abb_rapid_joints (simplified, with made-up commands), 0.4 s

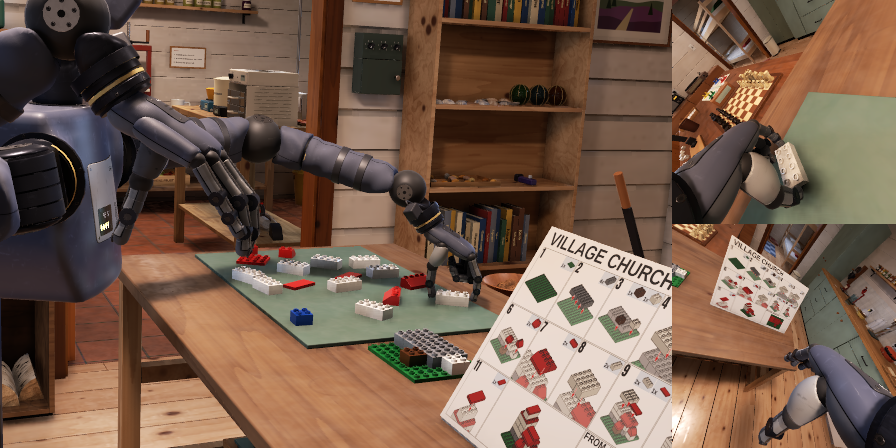R joints 101 105 -56 112 -81 95 -170, 331 -501 1109, 0 0 -100, 100 0 0, 96, tips 15 -12 123, 21 106 124, 4 106 125, -13 107 122, -28 104 102. L joints 93 50 -110 63 96 -39 6, 697 396 830, 0 0 -100, -99 13 0, 43, tips 15 -7 124, 15 -87 125, 7 -44 74, -10 -40 66, -21 -39 60. Torso joints 595. Base. Camera 485 -1348 1295, -1 98 -19, 100 2 5
T_ROB_R: MoveAbsJ [101.1,104.9,-56.3,112.3,-80.7,95.4,-170.2], v10, fine, tool0;
T_ROB_R: g_MoveTo 96.0;
T_ROB_R: Set_thumb [15.0,-12.1,123.1];
T_ROB_R: Set_index [21.1,105.7,124.2];
T_ROB_R: Set_middle [4.0,106.3,125.3];
T_ROB_R: Set_ring [-12.5,106.7,121.6];
T_ROB_R: Set_little [-28.1,104.4,102.2];
T_ROB_L: MoveAbsJ [93.1,49.9,-110.1,63.0,96.2,-38.6,6.2], v10, fine, tool0;
T_ROB_L: g_MoveTo 43.2;
T_ROB_L: Set_thumb [15.4,-7.4,124.3];
T_ROB_L: Set_index [15.5,-87.3,125.1];
T_ROB_L: Set_middle [6.6,-43.9,74.5];
T_ROB_L: Set_ring [-9.6,-40.1,65.9];
T_ROB_L: Set_little [-21.3,-38.9,59.7];
Set_torso [595.0];
Set_base [0.0,0.0,0.0];

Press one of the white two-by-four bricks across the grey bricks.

T_ROB_R: MoveAbsJ [101.1,105.0,-56.4,112.4,-80.7,95.3,-170.2], v10, fine, tool0;
T_ROB_L: MoveAbsJ [92.9,49.8,-110.3,62.9,96.3,-38.2,6.1], v10, fine, tool0;
T_ROB_L: g_MoveTo 24.6;
T_ROB_L: Set_thumb [15.9,-25.1,122.7];
T_ROB_L: Set_index [16.4,-68.0,123.6];
T_ROB_L: Set_middle [6.6,-43.9,72.5];
T_ROB_L: Set_ring [-9.6,-40.5,65.0];
T_ROB_L: Set_little [-20.9,-39.0,59.1];
Set_base [-0.1,0.0,0.0];
